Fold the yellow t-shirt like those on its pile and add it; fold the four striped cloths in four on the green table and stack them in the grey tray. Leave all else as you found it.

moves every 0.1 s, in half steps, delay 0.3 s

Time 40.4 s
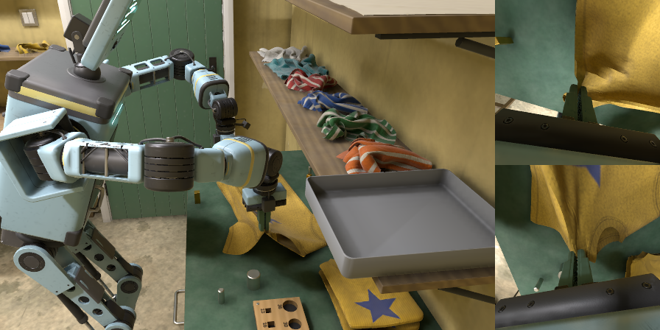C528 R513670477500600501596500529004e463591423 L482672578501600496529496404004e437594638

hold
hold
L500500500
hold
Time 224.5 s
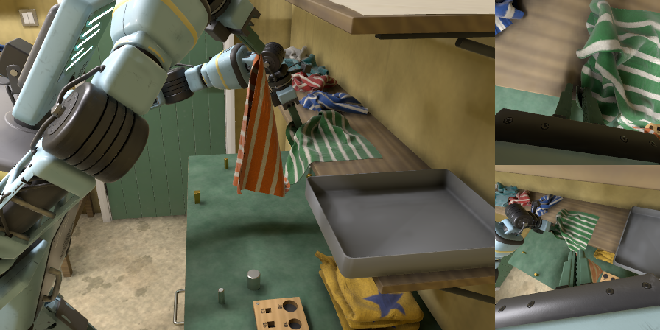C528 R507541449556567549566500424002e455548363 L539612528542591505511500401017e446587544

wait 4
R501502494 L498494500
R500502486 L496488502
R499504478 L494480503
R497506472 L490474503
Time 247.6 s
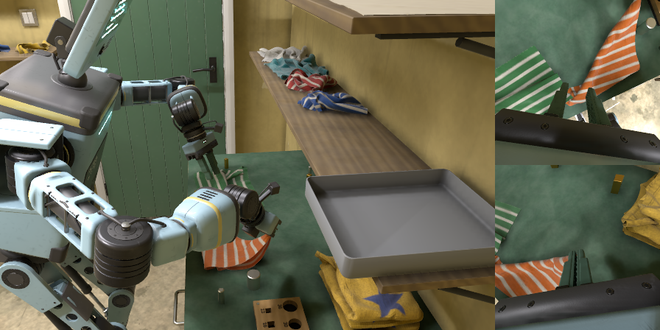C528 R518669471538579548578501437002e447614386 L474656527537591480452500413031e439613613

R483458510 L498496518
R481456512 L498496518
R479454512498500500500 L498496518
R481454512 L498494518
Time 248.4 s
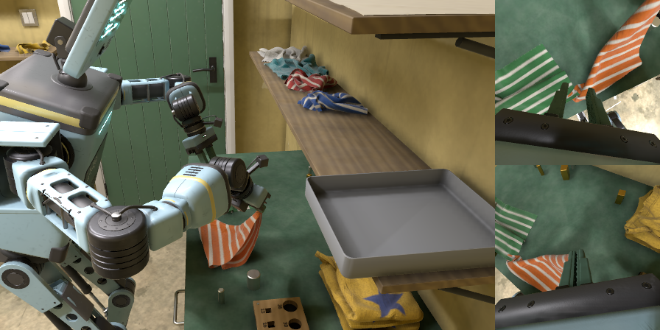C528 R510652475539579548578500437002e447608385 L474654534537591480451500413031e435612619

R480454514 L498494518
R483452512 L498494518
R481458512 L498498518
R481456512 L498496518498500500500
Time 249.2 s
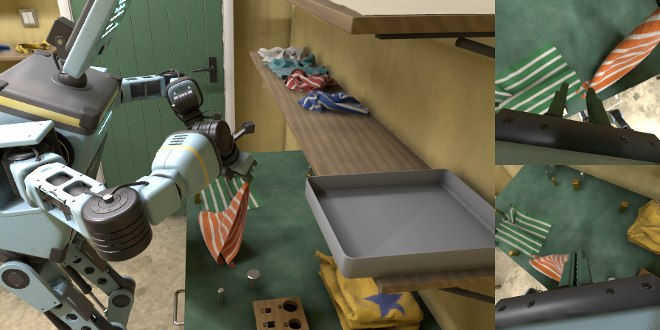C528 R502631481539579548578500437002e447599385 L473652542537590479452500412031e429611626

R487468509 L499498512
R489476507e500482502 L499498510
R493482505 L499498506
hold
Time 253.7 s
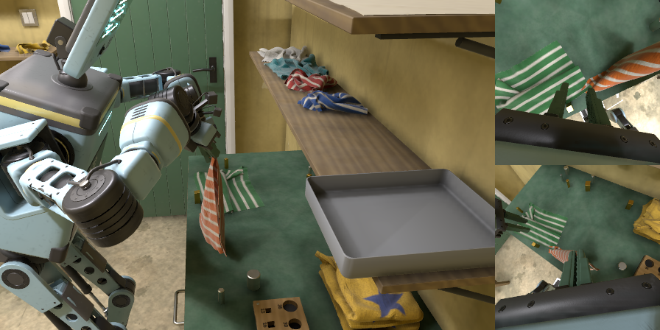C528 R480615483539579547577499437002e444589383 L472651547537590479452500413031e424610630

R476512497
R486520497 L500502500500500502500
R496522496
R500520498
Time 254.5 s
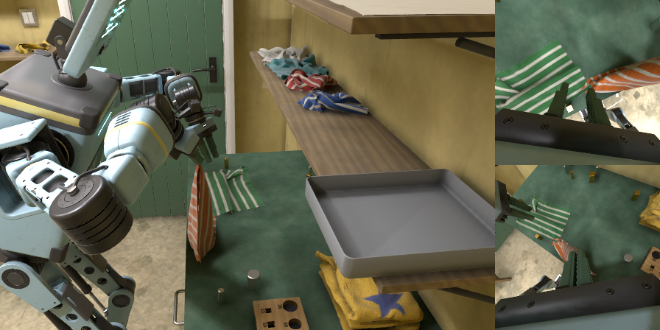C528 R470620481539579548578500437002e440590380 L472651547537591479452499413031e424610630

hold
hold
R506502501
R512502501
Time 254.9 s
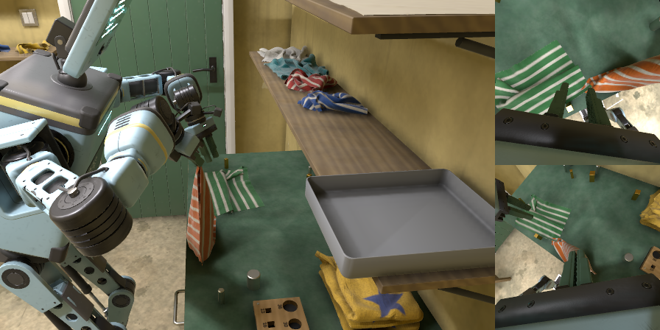C528 R470621481538579548578500437002e440591379 L472651547537591479452499413031e424610630

R518504500
R524506501502500498500
R532508501
R538508502
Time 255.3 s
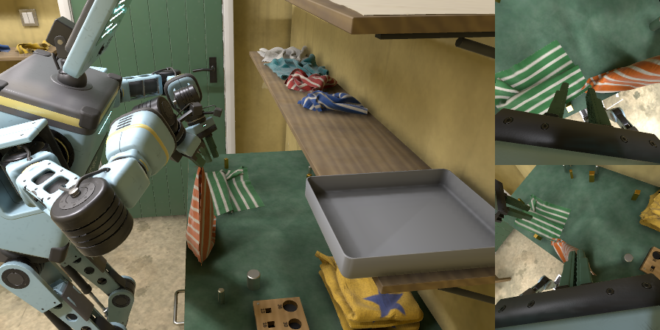C528 R472621481538579547578500437002e441591380 L472651547537591479452499413031e424610630

R540510502
R540510502
R538510502e509502509
R538510502e507498507
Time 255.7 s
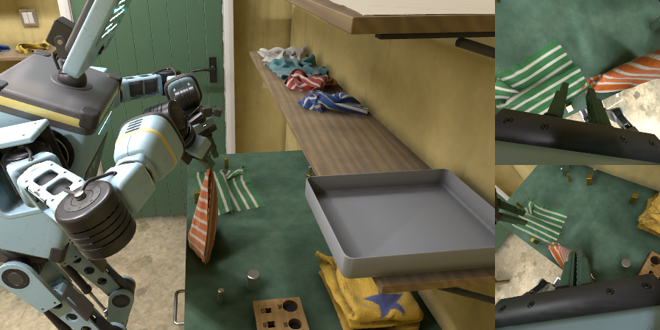C528 R478622481539578548578500437002e442593380 L472651547537591479452499413031e424610630

R538508502
R540508504
R540510502 L500500500
R540510502
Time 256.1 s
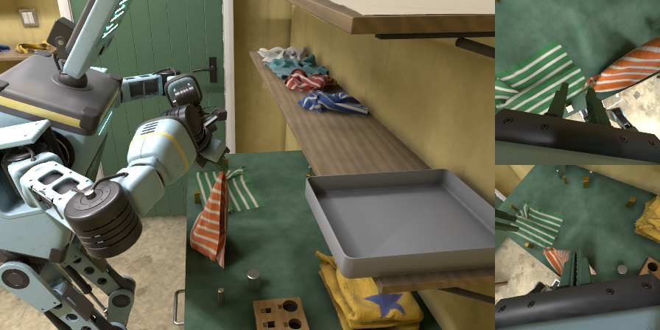C528 R487625482539579548578500437002e444594382 L472651547537591479452499413031e425610630

R538510502
R538508502
R538508502
R540510504
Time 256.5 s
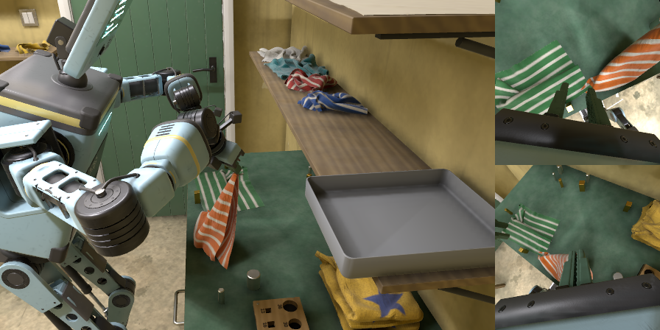C528 R496627482539579548578500437002e446595385 L472651547537591479452499412031e425610630

R540510502
R538510502
R538512504
R536514504
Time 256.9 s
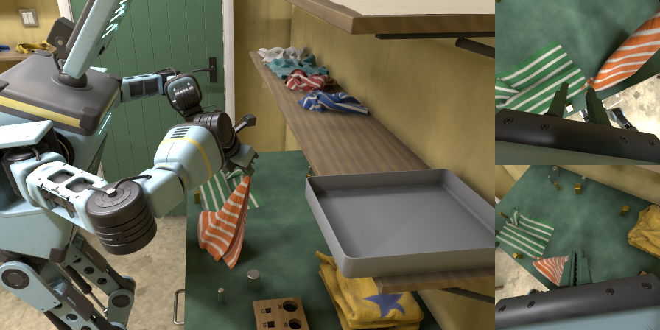C528 R504629483539579548578500437002e449597388 L472651547537591479452499413031e425610630

R536516506
R536518506e512502517
R533520508
R533520508
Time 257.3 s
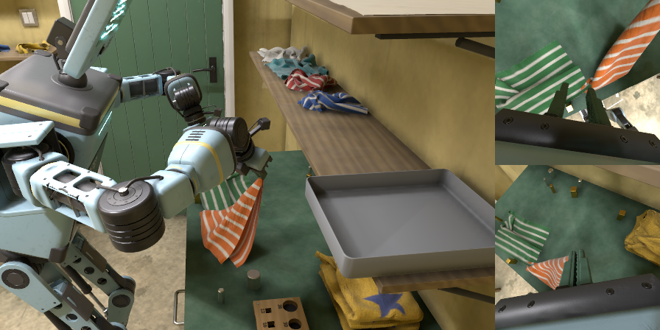C528 R513632484538579548578500437002e452599391 L472651547537591479452499413031e425610630

R529524509
R525528509
R517532510
R507536509
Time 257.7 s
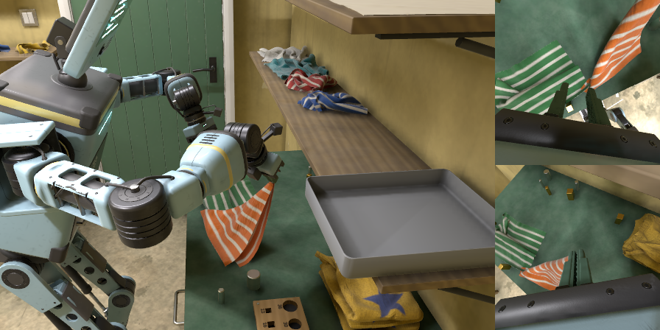C528 R520636485538579549578501437002e455600396 L472651547537591479452499413031e425610630

R501540508
R499540506
R499540506
R499538506
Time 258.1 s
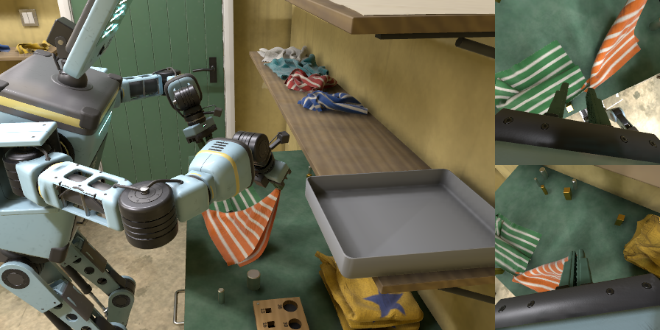C528 R524643487538579548578501437002e457604399 L472651547537591479452499413031e425610630

R500534504
R500528504
R500520504
R498514502
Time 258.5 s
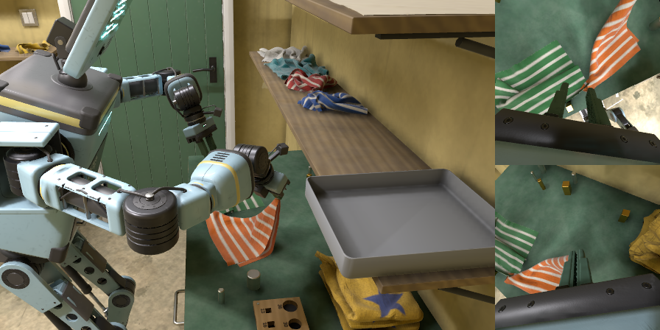C528 R524652489539579548578500437002e457608400 L472651547537591479452499413031e425610630

R500506502
R500502500
hold
hold
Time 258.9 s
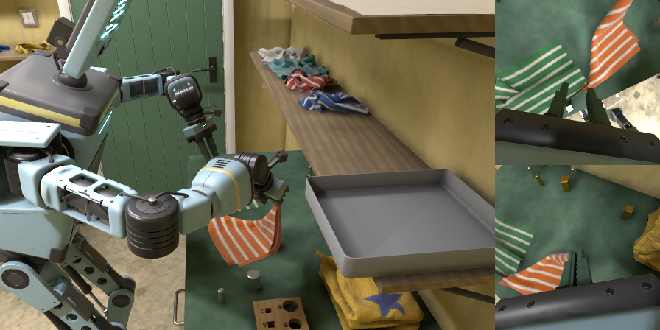C528 R524657489539579548578500437002e457610400 L472651547537591479452499413031e425610630

R502504500 L502500496500496502500
R506508501 L505500490501490506500
R510512501 L508502485501486508500
R512516501 L510504479501482512500
R514520501500498500500e505502511 L511506475502476516500
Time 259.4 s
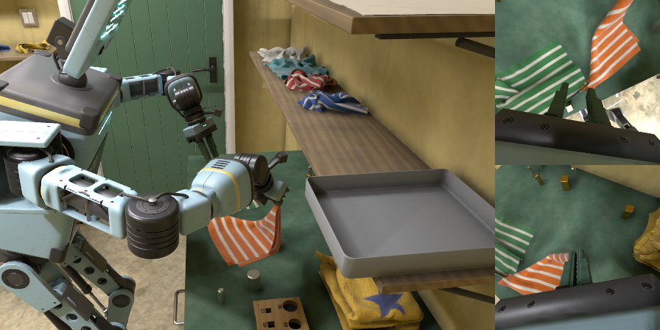C528 R524657489539579548578500437002e458610400 L472651546536591479453499412031e425610629

R516522502 L513506469502472516500
R518522502498498500500 L514508465502470518500
R516526502 L512512463502470518497
R518522502500498500500 L512512463502470518500e538496448
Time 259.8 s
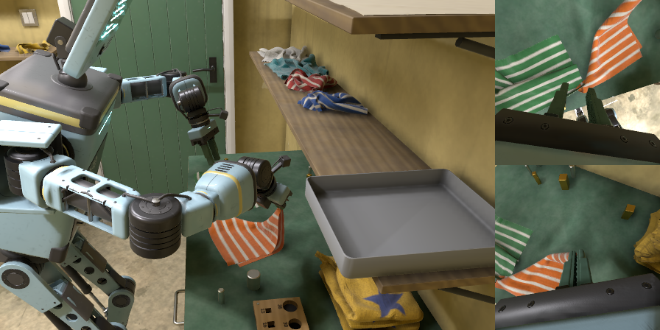C528 R526661490538579548578500438002e458612402 L474652542530594485466496406031e432610623

R518522502500498500500 L510514463502470518500
R516524504 L510514461502470518500
R516522504 L510514459500470518500
R516522502498498500500 L508516459500470518500
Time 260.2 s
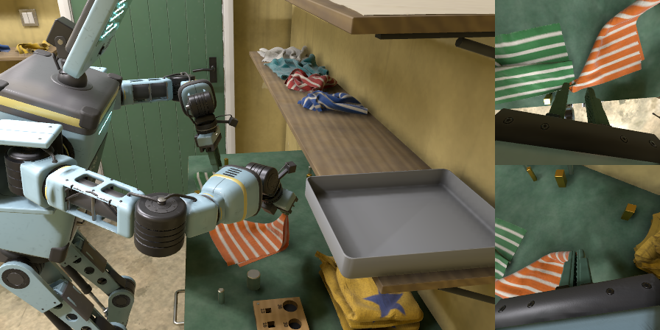C528 R530666490537579548579500439002e460614405 L477654534519598492489494401028e441610611

R516522502 L507516456502470518500
R516522502500498500500 L507516454502470518500
R516520502500498500500 L507516452500470518500
R514520503 L505518452498470516500
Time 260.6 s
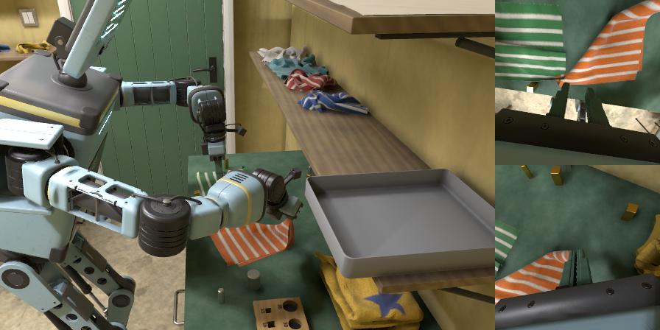C528 R534671491537579548580500440002e461617409 L479657525506600496513495401028e448611599

R514520503500498500500 L507518452497468512500
R516520502498498500500 L507520448495466508500
R516518502 L508524447493466505500
R514518503 L508526445493466505500
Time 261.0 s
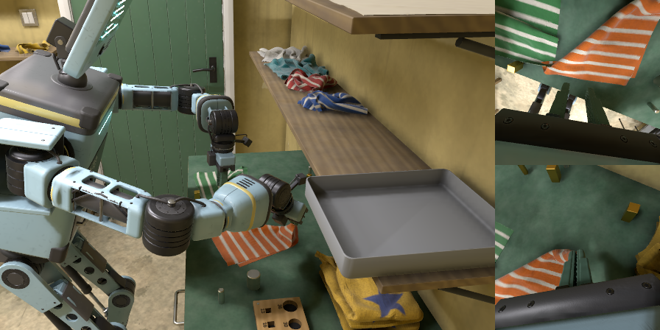C528 R537676491536580549581500441002e462619413 L481661515493600496536499407028e452614586

R514520501498498502500 L508528445493466505500
R514520501 L508532443493466505500
R514520503 L508534441493466505500
R516518502 L508536441493466505500
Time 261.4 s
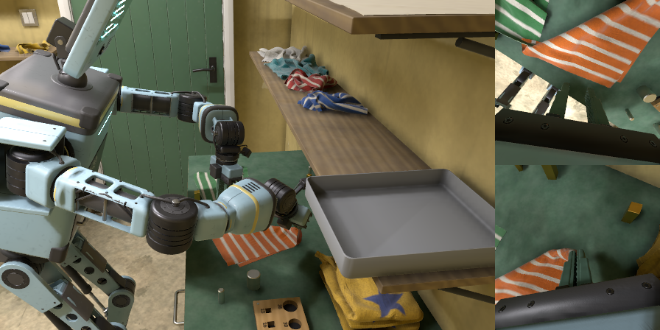C528 R540680492535580548581500442002e463622417 L482666503489599490559498419028e453618577

R514516501498498500500 L508536439491466505500
R514518501 L509538437491466505500
R514518503 L508538439493468505500
R512516503500500502500 L506536446495472506500
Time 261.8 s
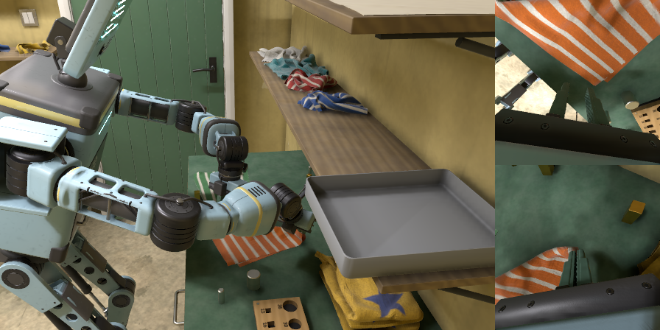C528 R544684492534581548582500443002e463624422 L484673490488598482578498437028e453623567

R508512501 L505530454496476504500
R506508501498498500500 L506522466496482502500
R504506500 L505516476496486502500
L501508486
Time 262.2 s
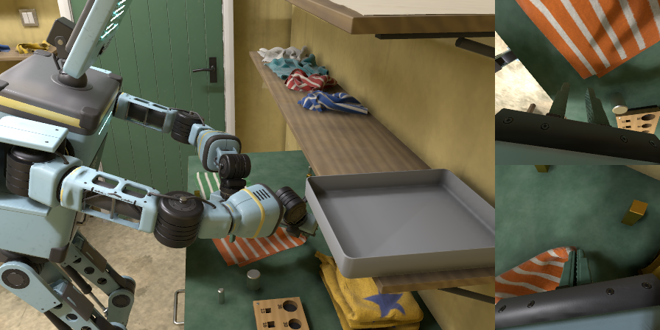C528 R546688493533581548583500443002e464626428 L486682477488596474591500458028e451628556

hold
hold
hold
L502506504
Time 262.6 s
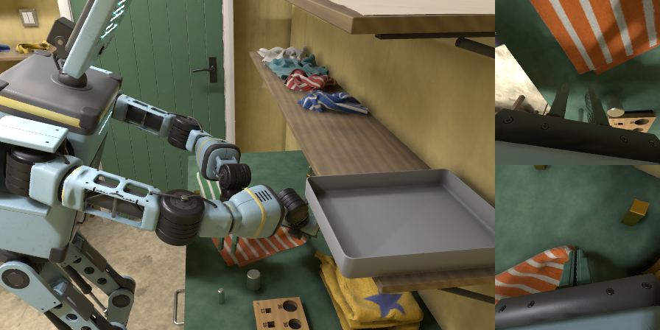C528 R547690493532582548583500444002e464627430 L487686472490595471595500468028e449630552

L503512506500502500500
L503518508500506500500
L505522509500506500500
L505526509500506500500
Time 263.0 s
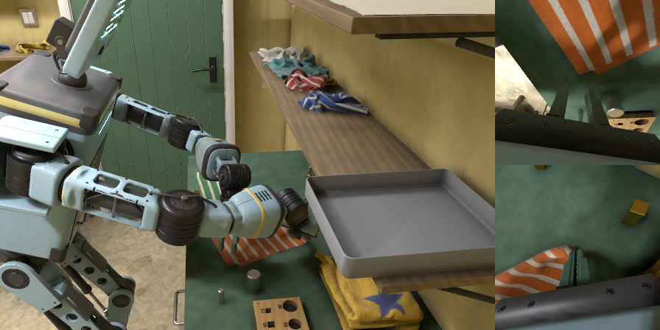C528 R547690493532582548583499444002e464627430 L487686472490595471595500467028e449630552

L503528506500506500500
L502528504500504500500
L500526502500504498500
L500520500
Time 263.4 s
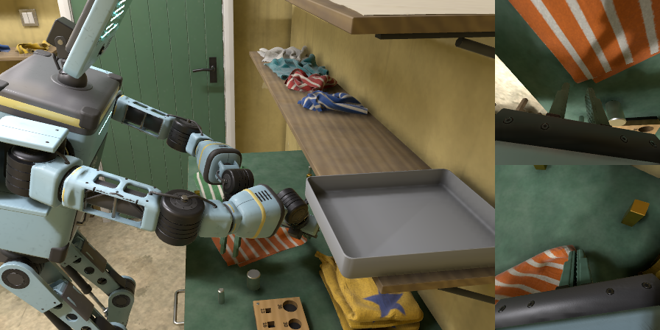C528 R547690493532582547583499444002e464627430 L488691474488595471593500463028e449632551

L500514498500500500500
L500508500
hold
hold
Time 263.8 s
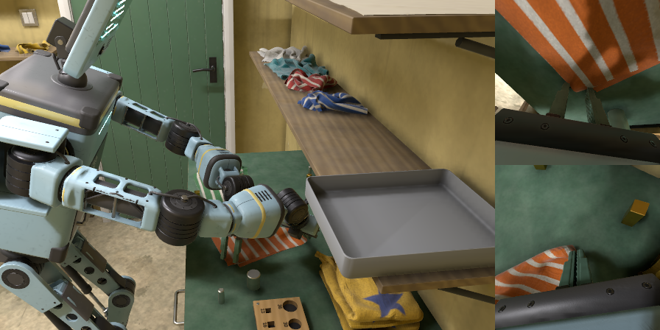C528 R547690493532582547583499444002e464627430 L488696474488595472592499461028e447634550

hold
L500502500
L500504500
L500506500
L500506500500500500497
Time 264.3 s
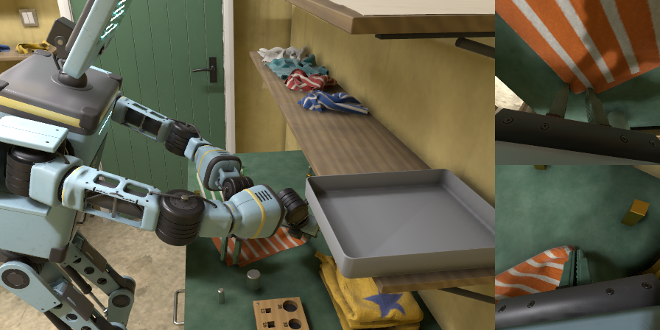C528 R547690493532582548583499444002e464627430 L488697474488595472592500461028e447634550

L500506500500500500496
hold
R502500500 L498506502502500502503
hold
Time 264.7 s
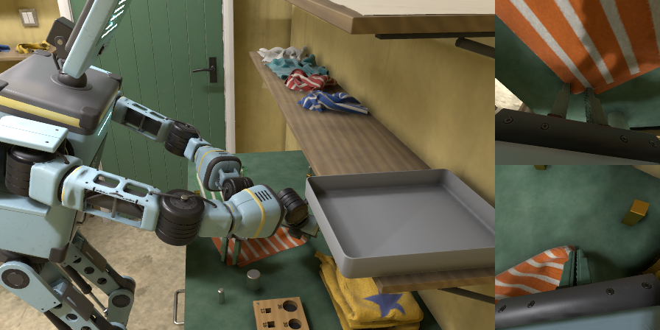C528 R547689493532582548583499444002e464627430 L488698474489595471592499461024e447634550

hold
L500506500500500500500
hold
hold
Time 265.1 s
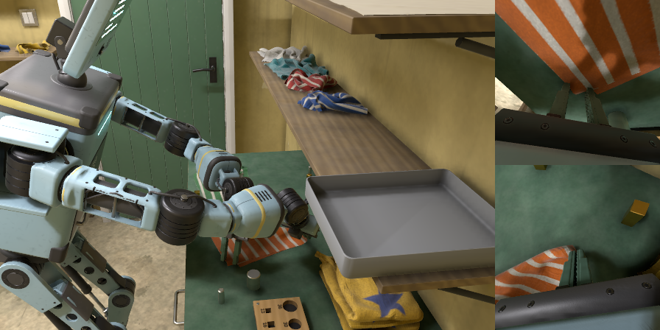C528 R547690493532582548583499444002e464627430 L488698474488595472592500461027e447634549

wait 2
L500506500500500500495
hold
L500504500
L498504502502500502500
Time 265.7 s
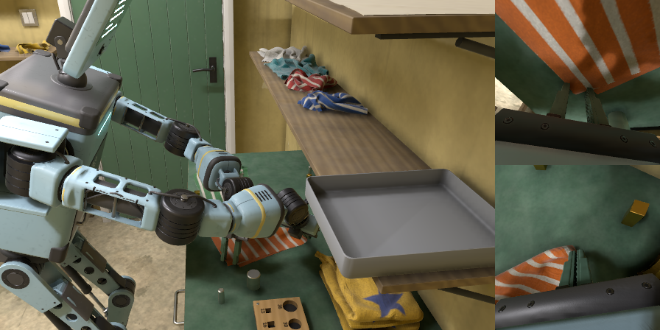C528 R547689493532582548583499444002e464627430 L488698474489595471592499461027e447634550

L500506502502500502496
hold
hold
hold
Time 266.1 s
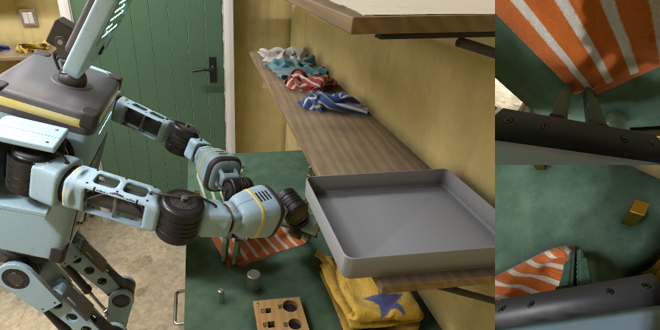C528 R547690493532582548583499444002e464627430 L488698474489595471592499461018e447634550

L498504502500500500496
hold
L498506502
hold
L500506502502500502496
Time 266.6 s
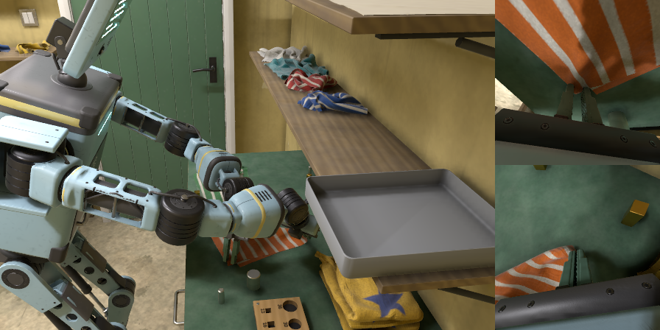C528 R547690493532582548583499444002e464627430 L488698474489595471592499461014e447634550

hold
hold
hold
L498506502500500500495
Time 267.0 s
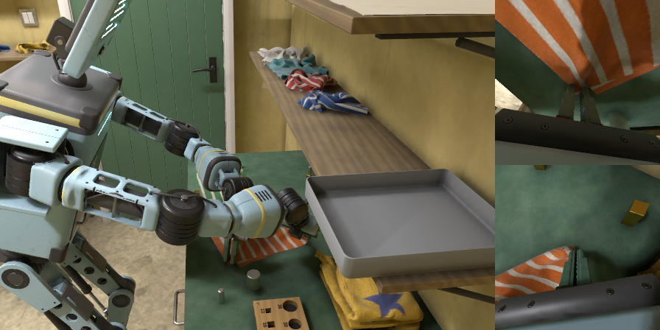C528 R547689493533582548583499444002e464627430 L488698474489595471592499461010e447634550

L498506502500500500495
hold
hold
hold
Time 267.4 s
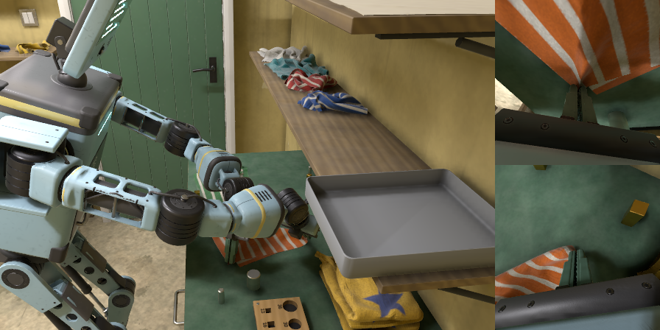C528 R547690493532582548583499444002e464627430 L488698474489595471592499461002e447634550

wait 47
L500502500
L498504500
hold
L498502500
L498500500
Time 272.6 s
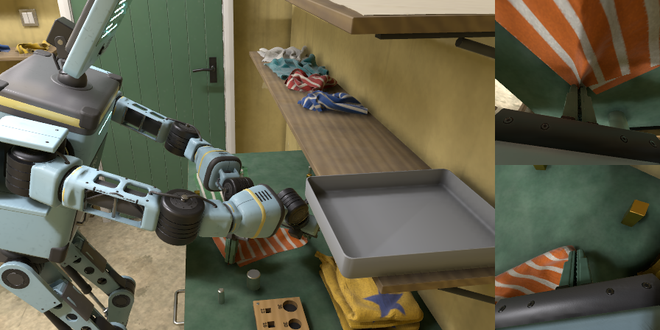C528 R547690493532582548583499444002e464627430 L488698474489595471592499461002e447634550

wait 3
L500492504502502500500
R498500496 L497484506504504500500
R497500492 L497474508504508498500
R495500489 L495466510506510497500
R492498483500500502500 L493456513508514497500
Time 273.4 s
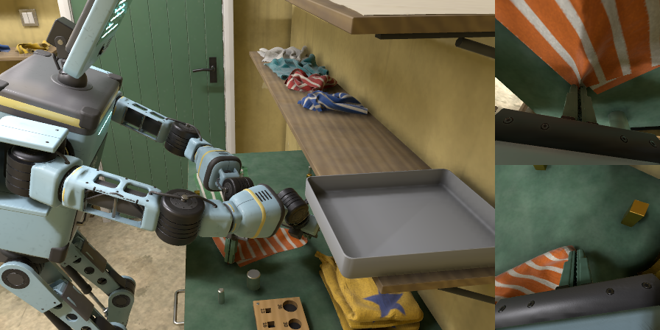C528 R547689493532582548583499444002e464627430 L488697474488595472592500460002e447634550

R488496479 L490450517510518497500
R483494474 L490448519511524495500
R479492472502500500500 L490450521509528493500
R475488467 L490450523509528493500
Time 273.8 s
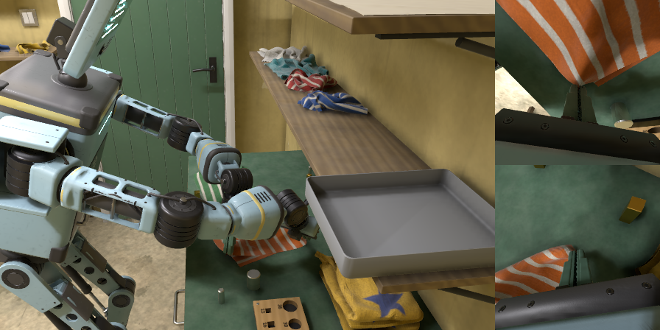C528 R546689490532582547583500444002e463627427 L487689476488597477589500454002e449630552

R472486465 L490450523511528493500
R469482467 L490450523511530491500
R469480471 L490452523509530491500
R467480472498500502500 L492454523507530493500
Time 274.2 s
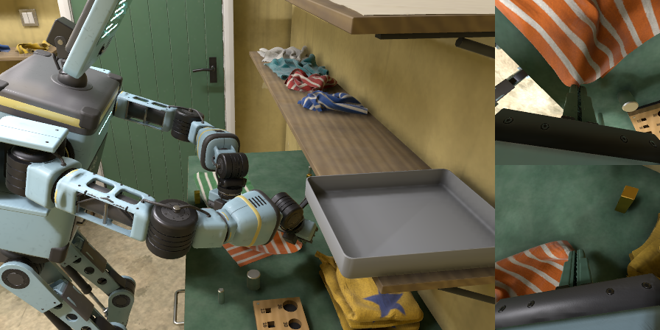C528 R542687484532582548583500444002e461626416 L485678481490599487578500437002e452623555

R465478474496502504500 L491456525507530493500
R465476474496502504500 L491458525505530490500
R462474476496502504500 L491460525505532490500
R460472476496502504500 L493462527505532492500
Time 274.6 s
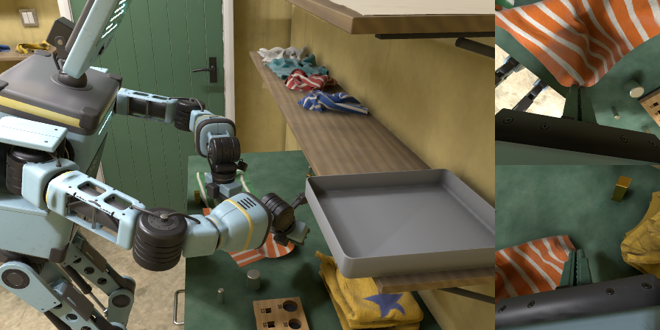C528 R535683477532582547583500444002e458622405 L482667486495600495562500421002e454616559

R460468480496502504500 L491464527505530492500
R460468482495502506500 L491464529505530492500
R461468484 L493464529505530490500
R461466484498500504500 L493466529503530490500
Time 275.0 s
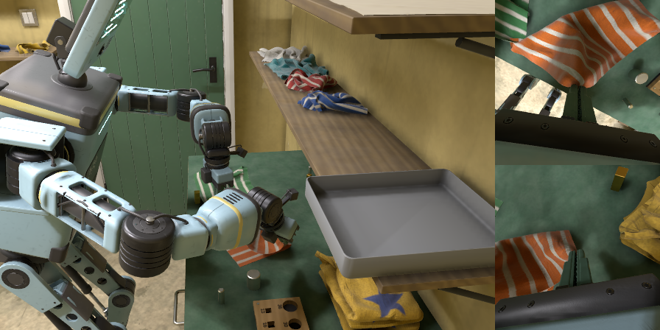C528 R527677472531584544582500442002e454618396 L481658492501600500541499409002e455610565

R459464486496502504500 L493468529501530492500
R459462490494502503500 L493470531499530492500
R461460490495502506500e488470481 L491470531499528492500
R463460490495502506500 L491470531499528490500
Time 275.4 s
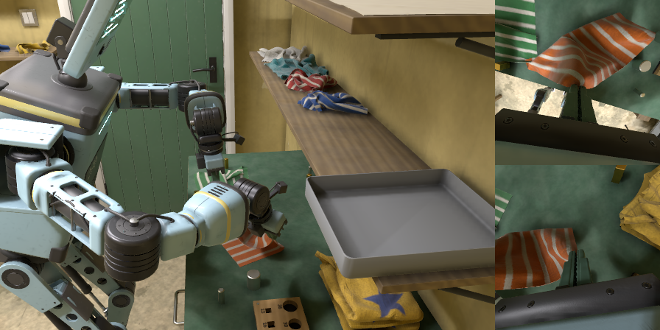C528 R518670468529586541581500441002e450614389 L479651498509600502519500402002e455604572

R463460490496500504500 L491472531499528490500
R463460490496500504500 L493474531499528492500
R463460492496502504500 L493476531501528492500
R460460494496502504500 L492480533501526492500
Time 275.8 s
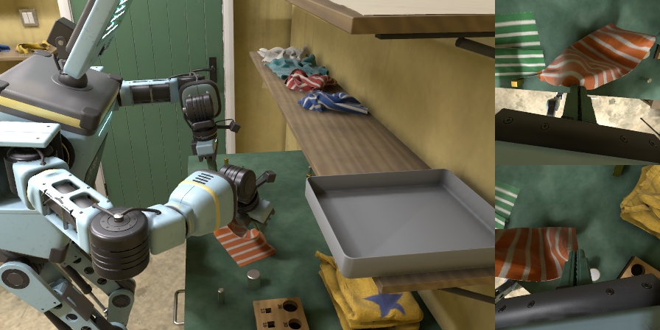C528 R509661465528589537580500440002e447608385 L477644505516599499497499400002e454601581

R460462494496502504500 L492482533499526492500
R460462494496502504500 L492484533499526494500
R458462496496500504500 L492486533499526494500
R458464496496500504500 L494488534496524496500
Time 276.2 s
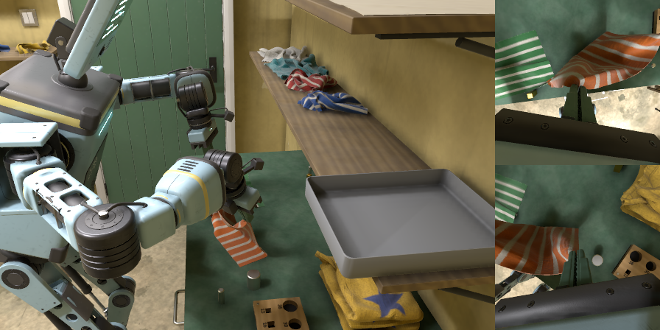C528 R501652464526590534579500439002e443604381 L475638512522597494476500403002e451599591

R458466496495502506500 L494488534496522496500
R456464497 L494490534496522496500
R456464497498500504500 L492490533496524496500
R462470498496500504500e492480495 L493492529498520496500
